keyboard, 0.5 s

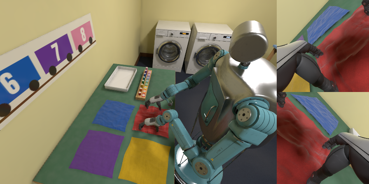R 122 803 722, -3 100 1, -98 -4 20, 90, tips 15 -10 124, 21 92 127, 4 99 126. L 78 804 534, -3 100 1, 98 4 -20, 96, tips 15 10 123, 21 -101 126, 4 -104 125. Base. Camera 818, 0 66 75, 100 -1 0

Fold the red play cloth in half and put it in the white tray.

R> a6 r1 w1 x26 thumb 1 5 0 index 0 -4 0 middle 0 -4 0 L> a5 r1 w1 x28 thumb 1 -5 0 index 0 2 1 middle 0 2 1
